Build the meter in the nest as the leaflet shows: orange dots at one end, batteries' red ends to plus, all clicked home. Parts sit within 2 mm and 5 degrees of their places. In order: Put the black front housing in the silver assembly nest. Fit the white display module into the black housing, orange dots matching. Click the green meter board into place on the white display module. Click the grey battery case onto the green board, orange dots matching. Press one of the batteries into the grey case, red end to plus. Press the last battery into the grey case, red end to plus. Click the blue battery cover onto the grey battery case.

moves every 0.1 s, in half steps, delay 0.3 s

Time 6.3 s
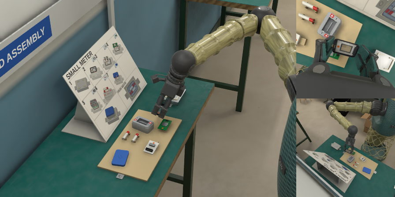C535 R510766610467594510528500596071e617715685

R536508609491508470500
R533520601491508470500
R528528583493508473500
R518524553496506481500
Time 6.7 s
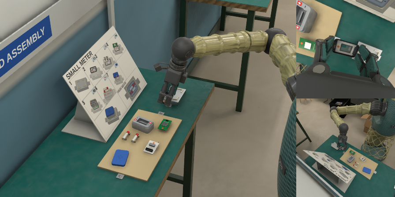C535 R517766631479598506533501594071e631737683

R509514528498502490500e504488502
R504506509499500496500e502486503
hold
hold
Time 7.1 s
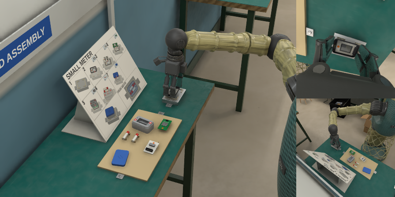C535 R523772649499600500538500592071e636741682

hold
hold
hold
hold
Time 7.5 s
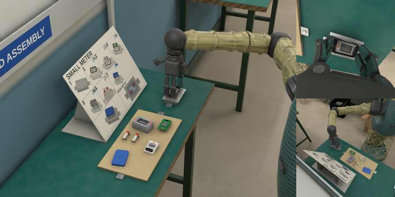C535 R524772650500600500538500592071e636740682

R500500500
hold
R501498497
hold
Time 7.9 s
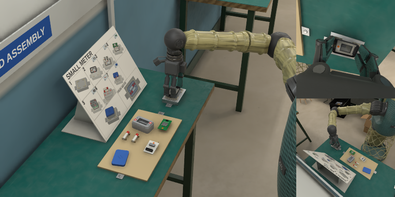C535 R524772650500600500538500592071e636740682

hold
R502498496
R505500497500502500500e506492501
R505502497e507484503
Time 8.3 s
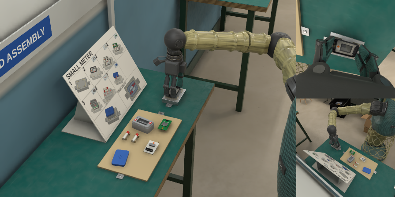C535 R524772650500600500538500592071e636740682

R505504497e507484503
R502506496
R501506497
R500506500
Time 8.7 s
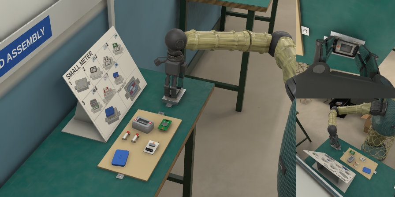C535 R525772649500600500539500592071e637738682

R500506500
R500506500
hold
hold
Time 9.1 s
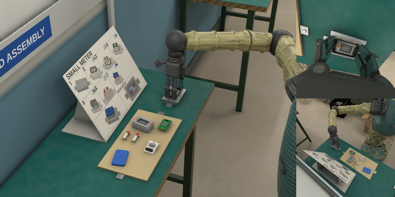C535 R525773649500600499539501592071e638738682

R500504500
R500500500
hold
R501500502
hold
R501500502
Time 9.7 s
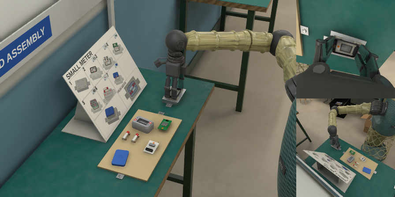C535 R525773649500600499539501592071e638738682

R500502500
R500504500
R502504499
hold
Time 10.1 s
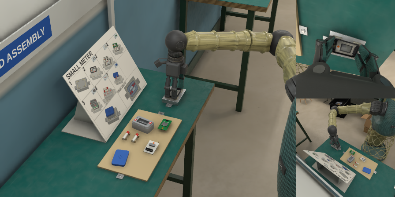C535 R525774650500600500539500592071e638738682

hold
hold
R500498500500502500513
hold
hold
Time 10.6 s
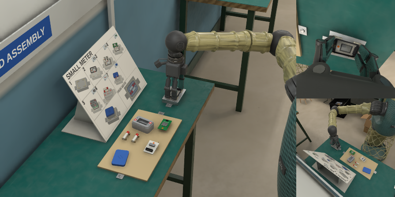C535 R525774650500600500539500592071e638738682

hold
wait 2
R501490497
R499480491502500503500
R491462472508500512500
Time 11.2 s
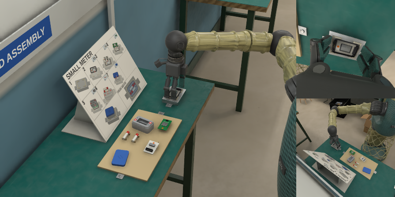C535 R525774650500600500540500592084e638738682

R484450448514500520500
R474458416519502528500
R466476392522502531500
R464488384518502526500
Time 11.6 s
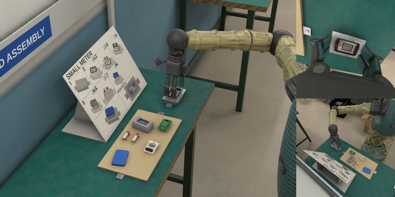C535 R524768646494600504540499592084e636736683

R466496387514502520500
R471500398510500510500
R474500413504500502500
R475502422502502499488
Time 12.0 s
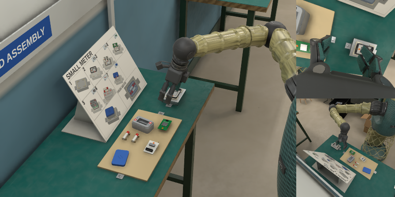C535 R517764627476595518542494591084e627726685

R475502422502502496500
R476500417502502496500
R475498415502502496490
R475500415499504488500
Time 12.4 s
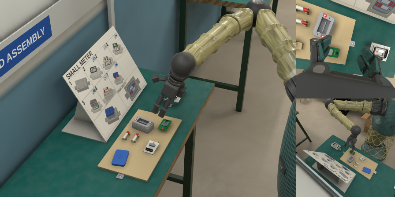C535 R510764605473593524544490589075e599693681

R474504413495504479500
R472504407493504476488
R473514405491504470500
R474526406489504466500
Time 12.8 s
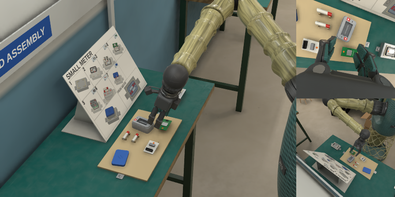C535 R506764589477594526545486588062e580676672

R479526432491504472500
R489518464493504483500
R498508487497502492500
R499502496498500497500
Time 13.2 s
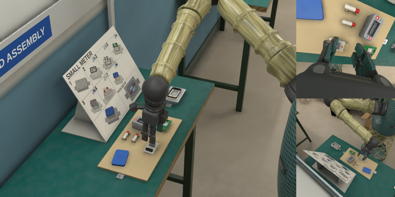C535 R500767568499598521544481588050e555665653

hold
hold
hold
hold
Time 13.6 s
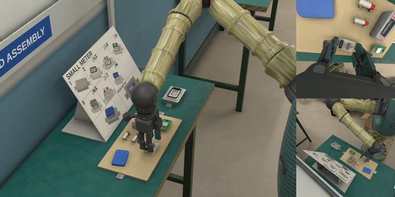C535 R498770563508598518544480588050e548665648

R501500502
hold
R501500502
hold
